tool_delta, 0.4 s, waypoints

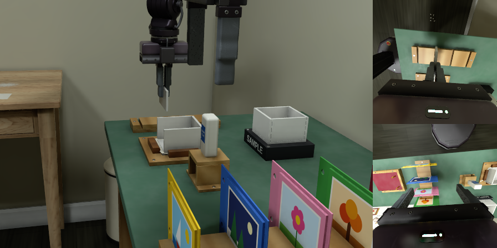R 30 98 545, 0 100 0, -25 0 97, 110. L -49 263 1063, 0 100 0, 97 0 24, 4. Base. Camera 355, 1 31 95, 100 -3 0

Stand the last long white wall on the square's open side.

R500500500 L498498473501500500496 B500500500
